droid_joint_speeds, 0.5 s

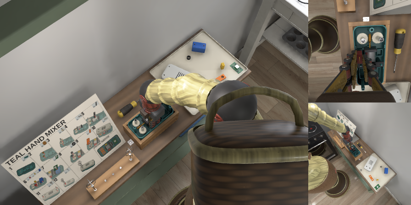R joints -25 0 41 105 0 33 -87, 438 188 150, 1 0 -100, 93 37 1, 12. Torso joints 312. Base. Camera -38 339 1439, 39 -13 -91, -33 -94 -1

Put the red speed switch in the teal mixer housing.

[0.01, 0.00, 0.00, 0.01, 0.00, 0.00, -0.01, 0.93, 0.000, 0.000, 0.000, 0.000]
